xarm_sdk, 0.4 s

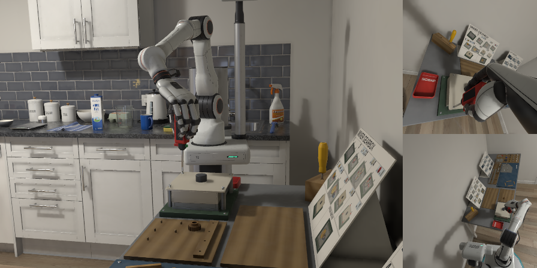R 545 -77 231, 0 -1 -100, 64 77 -1, 36, tips 12 40 175, 31 93 178, 7 100 179, -18 89 173, -38 123 156. Base. Camera 1970 43 471, -98 -4 -17, -4 100 -2
arm.set_servo_cartesian([545.1, -76.6, 230.7, -179.5, 0.5, 140.2])
arm.set_gripper_position(222)
arm.move_thumb(11.5, 39.7, 174.6)
arm.move_index(30.6, 92.9, 178.2)
arm.move_middle(7.0, 100.4, 178.5)
arm.move_ring(-17.6, 89.0, 172.9)
arm.move_little(-38.3, 122.6, 156.2)
base.move(0.0, 0.0, 0.0)

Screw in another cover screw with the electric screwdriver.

arm.set_servo_cartesian([543.2, -76.6, 222.5, -179.4, 0.1, 139.8])
arm.set_gripper_position(126)
arm.move_thumb(30.7, 77.8, 161.4)
arm.move_index(29.4, 72.3, 171.6)
arm.move_middle(6.0, 83.4, 173.5)
arm.move_ring(-17.6, 88.8, 172.8)
arm.move_little(-38.6, 126.4, 154.9)
